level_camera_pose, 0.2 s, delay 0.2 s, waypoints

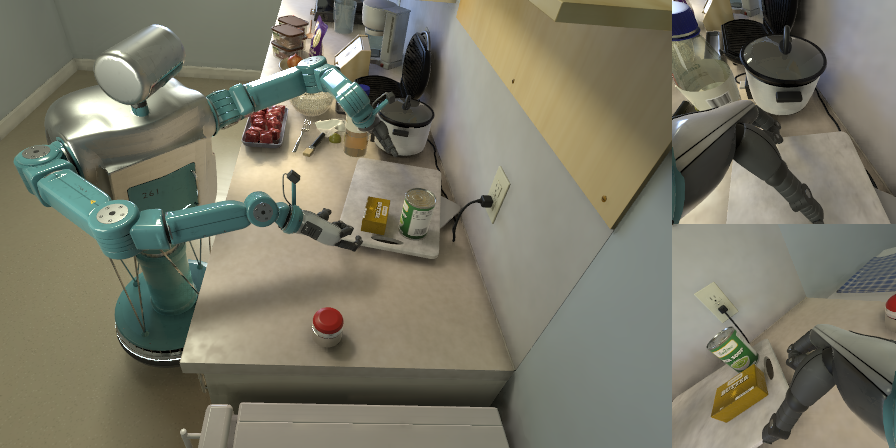R 83 671 744, 64 40 66, 65 17 -74, 66, tips 0 -19 117, 21 42 64, 4 81 125. L 214 660 1071, 62 73 -28, -1 -35 -94, 73, tips 17 29 116, 21 -42 63, 5 -75 123. Camera 760, 5 67 74, 100 -7 0
R521668436564540566565517426066t500500500i500500500m500500500 L553665518562573472499465406073t500500500i500500500m500500500

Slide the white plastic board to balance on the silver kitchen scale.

R520669436564540566565517426066t500501500 L552663517562573472499465406065t499482507i500499528m499479502
